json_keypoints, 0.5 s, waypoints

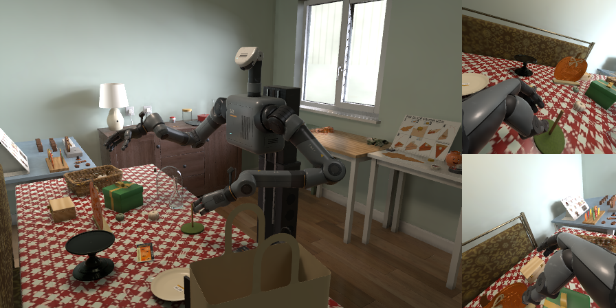R 634 -286 308, 69 43 -58, 53 -85 0, 84, tips 17 -4 124, 28 96 125, 6 97 124, -17 97 121. L 417 163 126, 12 -75 -65, -99 -16 0, 25, tips 17 -26 124, 25 -66 125, 6 -67 125, -13 -41 66. Base. Camera 993 1343 715, -50 -82 -27, -85 52 1
{"right": {"points": [550.9, -338.1, 377.7, 606.2, -242.4, 308.0, 661.0, -330.4, 307.6], "thumb": [16.6, -3.5, 123.6], "index": [28.1, 96.3, 125.0], "middle": [5.6, 97.0, 124.5], "ring": [-17.1, 96.7, 121.2]}, "left": {"points": [402.4, 252.5, 205.0, 395.3, 159.4, 126.5, 439.3, 166.7, 126.5], "thumb": [17.2, -25.6, 123.5], "index": [25.3, -66.4, 124.9], "middle": [5.6, -66.7, 124.6], "ring": [-13.2, -40.8, 66.5]}, "base": [0.0, 0.0, 0.000]}

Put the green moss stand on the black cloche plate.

{"right": {"points": [550.9, -338.1, 377.6, 606.2, -242.4, 307.9, 661.0, -330.3, 307.5], "thumb": [16.8, -2.8, 123.6], "index": [28.0, 95.7, 124.9], "middle": [5.6, 97.0, 124.4], "ring": [-16.8, 96.8, 121.2]}, "left": {"points": [405.2, 234.9, 194.2, 398.2, 141.6, 115.8, 442.3, 149.1, 115.7], "thumb": [17.2, -25.4, 123.7], "index": [25.2, -66.7, 124.6], "middle": [5.6, -67.4, 124.3], "ring": [-13.1, -40.9, 66.0]}}
